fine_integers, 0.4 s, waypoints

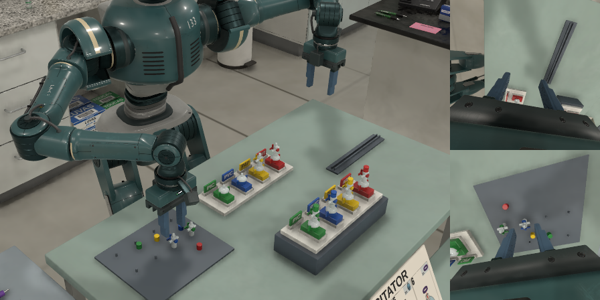R 491 -236 68, 0 0 -100, 20 -98 0, 39. L 340 344 187, 0 -1 -100, 98 19 0, 60. Base. Camera 1382 -754 946, -67 50 -55, 59 81 1
49062,-23617,6846,-31230,-3204,71,3880,33953,34401,18702,19936,24156,-62,6044,0,0,0

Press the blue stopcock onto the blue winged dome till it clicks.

49038,-23475,5726,-31238,-3201,-123,3880,33957,34398,18701,19938,24157,-63,6044,-16,7,0
